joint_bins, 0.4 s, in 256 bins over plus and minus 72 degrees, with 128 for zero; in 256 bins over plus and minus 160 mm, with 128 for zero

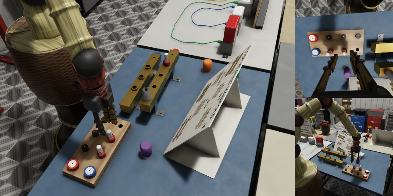R joints 26 19 35 91 0 36 -35, 527 -243 126, -1 1 -100, -15 99 1, 45. Torso joints 278. Base. Camera 1002 -612 859, -42 54 -73, 84 54 -8

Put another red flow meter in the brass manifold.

128 129 128 128 128 127 128 86 128 128 128 128
